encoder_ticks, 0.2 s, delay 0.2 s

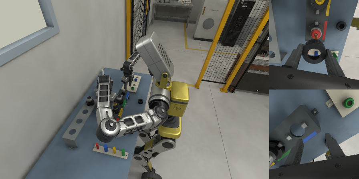R joints 114 56 -110 132 -80 81 -81, 320 -192 163, 0 1 -100, -44 -90 -1, 51. L joints 114 45 -91 115 -68 97 152, 365 157 271, 1 0 -100, -99 16 0, 49. Torso joints 391. Base. Camera 84 749 980, 14 -74 -66, -98 -21 3
3343,2690,794,3554,1136,2969,1130,51,3343,2565,1016,3360,1272,3157,3775,49,391,0,0,2048

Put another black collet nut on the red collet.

3291,2926,730,3568,1006,2978,1021,51,3336,2546,1008,3374,1271,3137,3853,38,392,0,0,2048
